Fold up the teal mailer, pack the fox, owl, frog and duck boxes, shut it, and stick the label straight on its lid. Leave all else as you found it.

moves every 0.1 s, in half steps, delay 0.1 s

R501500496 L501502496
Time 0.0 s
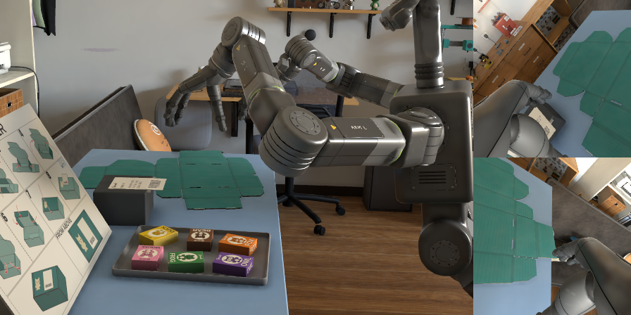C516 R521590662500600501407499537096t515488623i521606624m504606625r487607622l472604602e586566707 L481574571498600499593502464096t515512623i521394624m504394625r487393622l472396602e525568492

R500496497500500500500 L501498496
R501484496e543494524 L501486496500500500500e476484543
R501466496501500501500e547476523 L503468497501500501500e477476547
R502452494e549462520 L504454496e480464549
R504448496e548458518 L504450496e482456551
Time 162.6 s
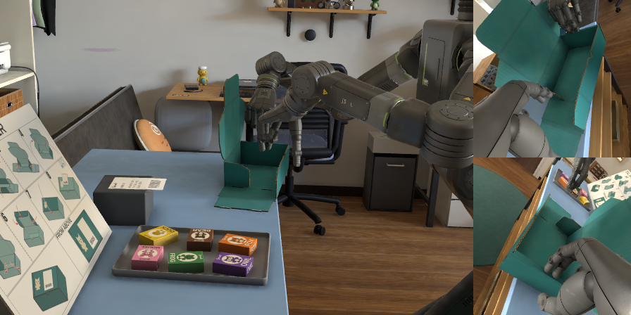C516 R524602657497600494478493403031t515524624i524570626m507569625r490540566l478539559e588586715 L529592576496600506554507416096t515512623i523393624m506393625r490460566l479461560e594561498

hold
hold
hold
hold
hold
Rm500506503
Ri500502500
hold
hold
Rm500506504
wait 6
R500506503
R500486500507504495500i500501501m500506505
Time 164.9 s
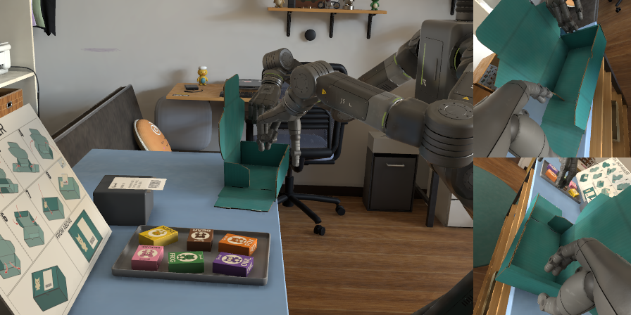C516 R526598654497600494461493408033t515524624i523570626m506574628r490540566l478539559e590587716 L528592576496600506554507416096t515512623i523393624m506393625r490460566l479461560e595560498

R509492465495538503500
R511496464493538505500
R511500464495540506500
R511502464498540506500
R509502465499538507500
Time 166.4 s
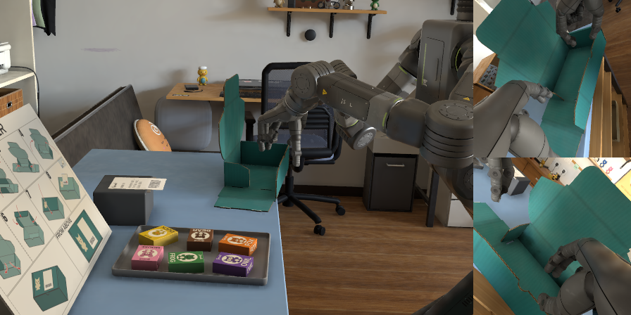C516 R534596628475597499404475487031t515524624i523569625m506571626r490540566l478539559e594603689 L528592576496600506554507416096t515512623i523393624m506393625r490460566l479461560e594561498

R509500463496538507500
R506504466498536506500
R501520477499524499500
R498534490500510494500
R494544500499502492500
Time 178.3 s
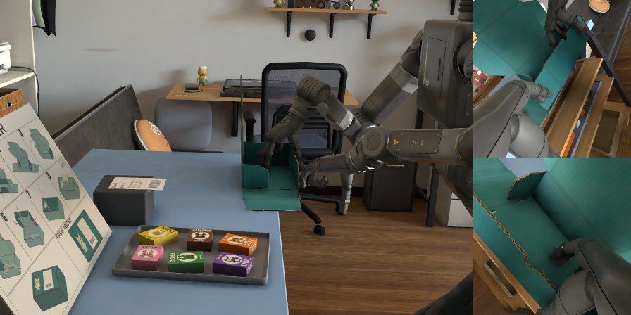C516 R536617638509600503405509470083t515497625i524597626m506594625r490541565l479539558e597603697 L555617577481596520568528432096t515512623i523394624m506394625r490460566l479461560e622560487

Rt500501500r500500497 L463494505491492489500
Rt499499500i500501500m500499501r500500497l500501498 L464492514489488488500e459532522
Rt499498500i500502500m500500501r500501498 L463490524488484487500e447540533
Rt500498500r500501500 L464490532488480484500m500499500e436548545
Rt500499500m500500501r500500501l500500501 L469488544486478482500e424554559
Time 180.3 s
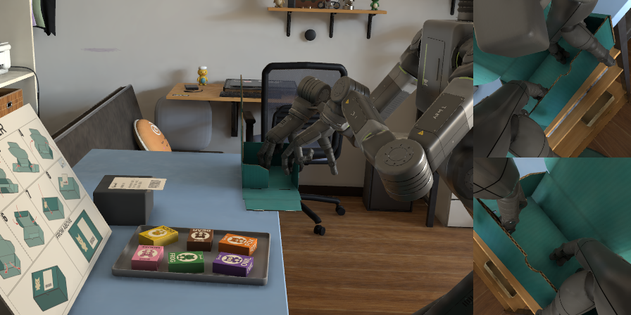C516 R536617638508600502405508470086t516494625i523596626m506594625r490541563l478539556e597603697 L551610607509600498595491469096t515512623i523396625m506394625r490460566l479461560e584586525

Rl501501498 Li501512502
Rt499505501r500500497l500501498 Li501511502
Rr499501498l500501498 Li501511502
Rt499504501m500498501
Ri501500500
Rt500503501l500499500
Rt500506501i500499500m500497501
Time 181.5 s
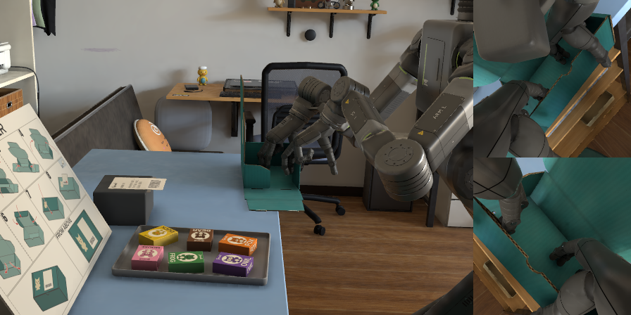C516 R536618638508600503405508470080t516500626i524596626m506593625r490543557l479541552e597603697 L551611607509600498595490469096t515512623i524400625m506394625r490460566l479461560e584586525

Rt500499500r500499501l500499501
Rt500499500i500502500m500500501r500499502l501499502
Rt500499500r500499503l501499503
Rt500499500r500499503l501499503
Rm500500501r500499503
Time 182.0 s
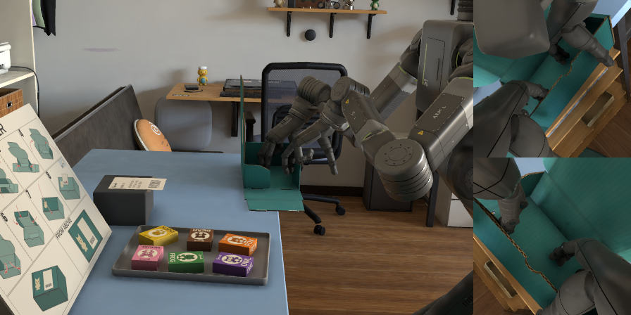C516 R536618638508600502405508470086t515494625i524596626m506594625r490542559l479540554e597603697 L551611607509600498594491469096t515512623i523400625m506394625r490460566l479461560e584586525

Rr500499503l500499502
Rt500505501i500501500m500499501
Rt500507502m500498501r500501500
Rr500501498l501501499
Rt500504501m500499501l501501498
Rt500506501i499500500m500498501r500500498
Rt500507501i500499500m500497501r500500498l500501498 Le505516515
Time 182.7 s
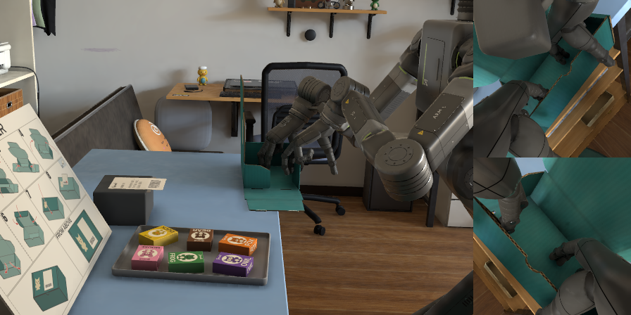C516 R536618638508600502405508470086t515495625i524596626m506594625r490541561l479540555e597603697 L551611607509600498594491469096t515512623i523400625m506394625r490460566l479461560e584586525

Rr500501497 Le519538527
Rt500502501i500501500m500499501 Li499509502e531554538
Rt500499500r500500499 Le535558545
Rt500499500i500502500m500500501r500499501l500499501 Le534552546
Rt500503501r500499502
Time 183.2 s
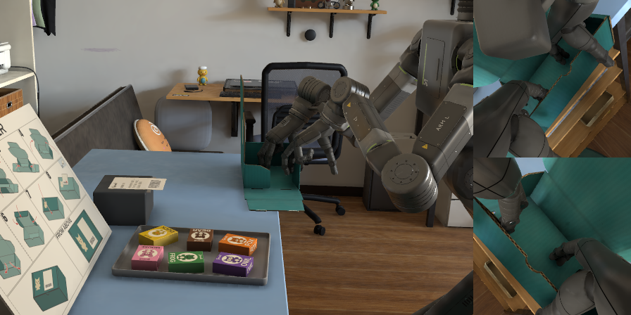C516 R536618638508600502405508470085t516495625i524596626m506594625r490542558l478541553e597603697 L551610607509600498594490469096t515512623i523399625m506394625r490460566l479461560e589594531

Rt499504501i500501500m500498501
Rt500506501 Li500509502e504508511
Rt500510502i500498500m500496501r500501499l501501499
Rt500510501i500497500m500495500r500501498l501501498
Rt500506501i500499500m500496501r500501497
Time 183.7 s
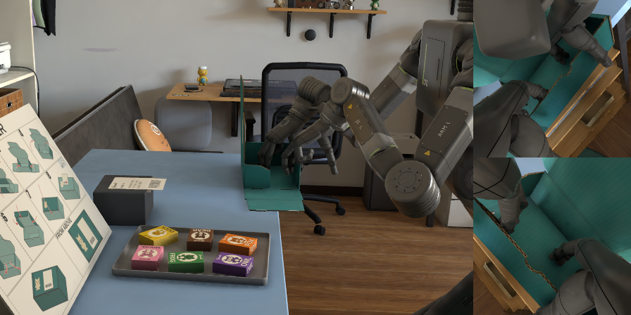C516 R536618638508600502405508470082t515498626i524596626m506594625r490542559l479541554e597603697 L551610607509600498594490469096t515512623i523399625m506394625r490460566l479461560e592599534

Rt500502500m500498500l500501498 L492504488500506500500i500509502
Rt499498500i500501500m500500501 L475504470500514500500
Rt499498500i500502500r500500501l500499501 L463492457500522500500i500508502
Rt499497500m500501501r500499503l500499503 L462466456500524503500
Rr500499504 L468446461503526505500
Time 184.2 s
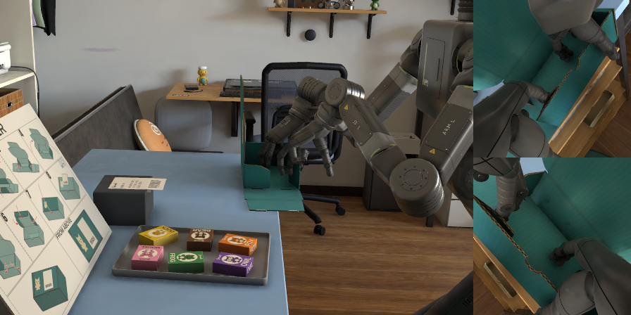C516 R536617638508600502405508470083t515496625i524596626m506593625r490542558l478541552e597603697 L547609602509600497591491459096t515512623i523408627m506394625r490460566l479461560e592596529

Rl501499503 L476442460505526507500i501496499
Rt501507501i500499500m500498501l501499501 L480448453506530508500i501489498
Rt501509502i500498500m500497501r500501498l500500499 L481458446508534509500i501488497
Rt500507501l500500498 L481474440508536509500i500491498
Rt500503500i500499500r499500497l500501498 L480490435507538507500
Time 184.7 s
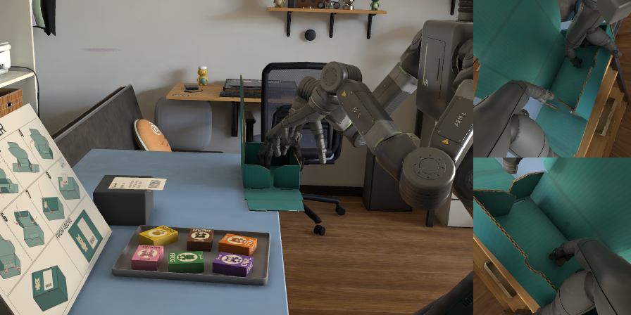C516 R536617638508600502405508470082t515498626i524596626m506593625r490542560l479540555e597603697 L542596591501600500577499437096t515512623i524398625m506394625r490460566l479461560e592588518

Rt500501500i500501500m500499501r499500499 L479502430509538505500
Rt500498500 L479508428509538505500
Rt499497500m500501501r500500502l501500501 L480512426509538508500
Ri500502499r500499503l501499502 L484514424512534508500
Rr500499503l501499503 L495522424518528510500
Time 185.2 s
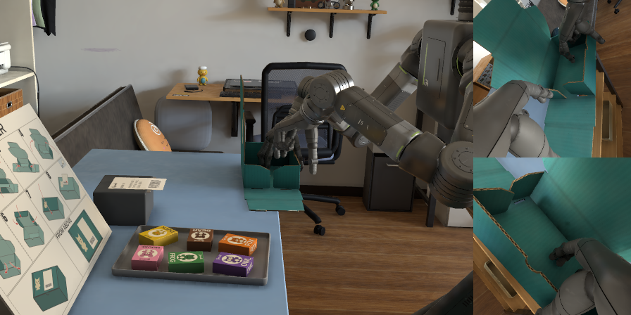C516 R536617638508600502405508470085t515494625i524596626m506593625r490542559l479541554e597603697 L537596574496600508552509415096t515512623i524394624m506394625r490460566l479461560e603581504

Rt500504501m500499501 L515532423523520513500
L529540425529510515500e613502466
Rt500503500m500500501 L535546430534504516500
Rt500502500 L536554441535500518500
Rr500500501 L537566458534494516500
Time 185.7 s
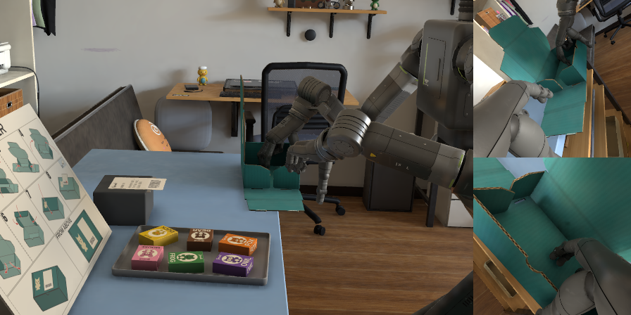C516 R536618638508600503405508470084t515496625i524597625m506593624r490541562l479540556e597603697 L543604556485593533539536415096t515512623i524394624m506394625r490460566l479461560e624581496

Ri500501500m500499501l500500501 L539576471532490515500
Rt500501500i500501500r500500501 L541582478531486517500
Rr500500501l500500501 L533568481525488514500
Rm500500501r500500501 L516540490515494508500
hold
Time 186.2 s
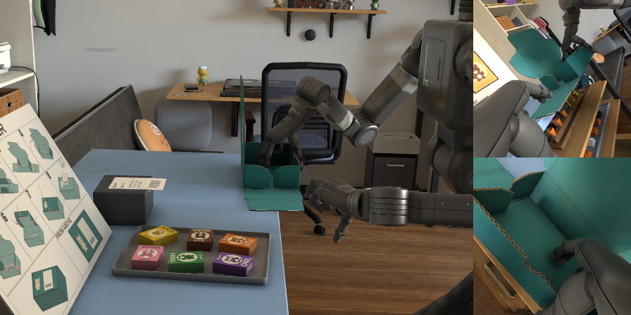C516 R536618638508600503405509470083t515497625i524596625m506593624r490541563l478540557e597603697 L552620551469579553540562432096t515512623i524394624m506394625r490460566l479461560e647595508

Rr500500501l500500501
Ri500501500 L496504499499500499500
hold
hold
hold
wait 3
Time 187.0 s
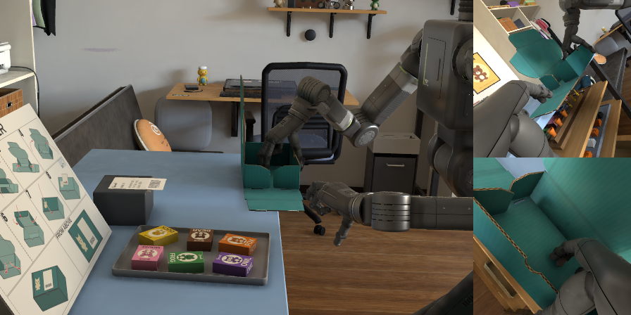C516 R536618638508600502405509470082t515497625i524596626m506592625r490540565l478540558e597603697 L553621551469579554539562432096t515512623i524394624m506394625r490460566l479461560e648596509

hold
hold
hold
hold
hold
hold
Rr500499501
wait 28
L492536503509500505500
L489570509518498510500
L485588514522498511500
L481576515518498510500
L467548522513500506500
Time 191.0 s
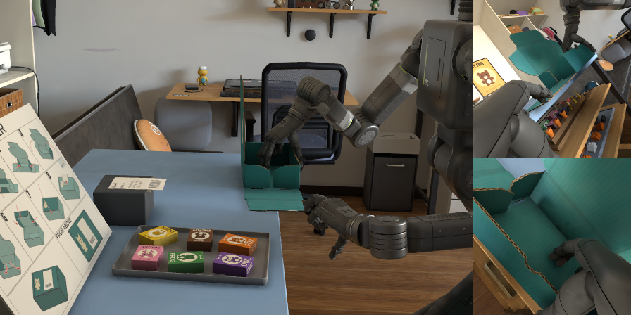C516 R536618638508600502405509470083t515497625i524596626m506593625r490540565l478540558e597603697 L551631553464571561536570439096t515512623i524394624m506393625r490460566l479461560e647603517

L456516525t500495502i500505501m500503500
L459482520500508500500m500505500
L472460513499514499500m500504500e476486476
Rt500499500i501502500m501505501 L479444508499520499500
R504526498i501501500 L482440508497522500500t500498500i500503500m501502500
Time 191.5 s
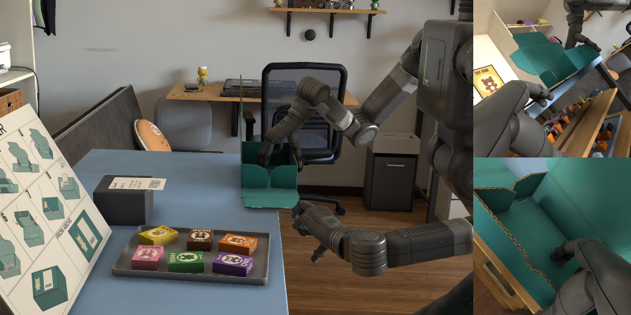C516 R535618638508600503405509471083t515497625i523597625m505593624r490540565l478540558e597603697 L544632557465566567532575442091t515508624i524399625m505403626r490460566l479461560e637606521

Rm501507501r500500501l501500501 L482440514496524499500t500496500i500505500m501504500
Rm501508501 L484440521494524498500t500494500i500507500m501506500
Rt500499500i501499501m501509502 L483440528496526496500t500490500i500511500m500505500
Ri501498501m501510502 L482440532496528496500t500490500i500505500m500505500
Ri502498501m501511502 L481442539496530499500t500497500i500505500
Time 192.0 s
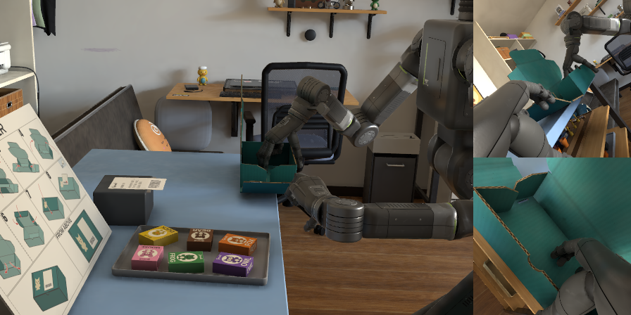C516 R535618638508600503405509471086t515495625i523600625m506593624r490540566l479540559e597603697 L541616561478567571519574436075t515500625i524408625m507411625r490460566l479461560e626602515

Ri502497500m501512501 L480444544496528499500t500497500i500505500m500502500
Rm502513501 L478450552496522499500t500497500m499501500
Rm502514501 L475456558496516496500
Rm502514502 L474464563496510496500t500497500e460492510
Ri500497501m502515501 L471470563497506497500t500497500i500502500m499502500l500500499
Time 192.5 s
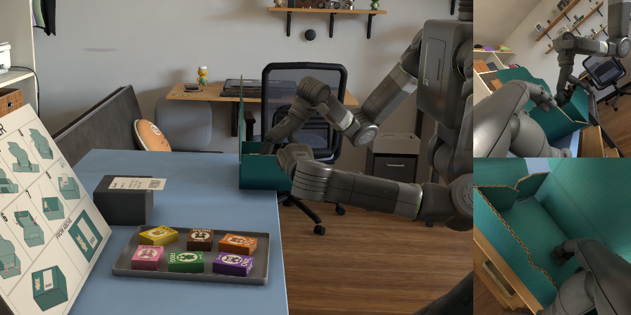C516 R535618638508600503405509471087t515495625i525599625m506594624r490540566l479540559e597603697 L537603574494569572505572431062t515493625i524416625m507416625r490460566l479461560e611598516

Rm502516501 L474480560497502500500t500493500i500504500m500504500r500500497l500500498
Rm502517501 L474486560497500500500t500489499i500506500m500505499l501500497
Ri499498501m502518501 L475496558497500500500t500501500i500497500m500497500r500500501l500500501
Rm502519501 L478504555497500500500i500494500m500496500r500500502
Rm502519500 L480512549496500499500i500493500
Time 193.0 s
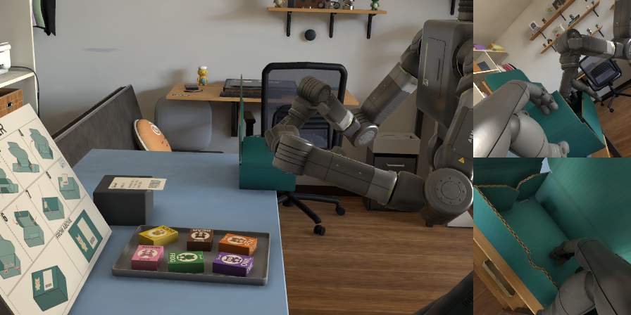C516 R536617638508600503405509471087t515495625i525598626m506595625r490540566l479540559e597603697 L532597590497572570504570429049t515484624i524421625m506419625r490460564l479461558e602598522

Ri499500500m502520500 L483518544496500499500i500495500
Ri500501499m502520499 L487524536496498499500
Ri500502499 L490530529494498500500
Rm502521499 L494530522493500499500
L495528514493500499500t500498499i500502500m500503500
